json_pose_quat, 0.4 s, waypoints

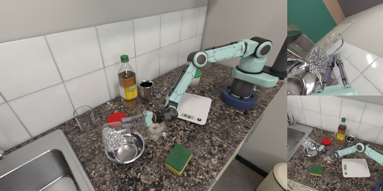R 628 -152 1062, 94 -21 28, -34 -33 88, 4. Camera 812 175 1432, -52 -63 -58, -75 66 -4
{"arm": {"position": [0.628, -0.152, 1.062], "rotation": [0.511, 0.535, 0.271, 0.616], "gripper": 0.004}}

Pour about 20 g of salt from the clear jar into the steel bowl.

{"arm": {"position": [0.633, -0.153, 1.062], "rotation": [0.512, 0.534, 0.270, 0.617], "gripper": 0.000}}
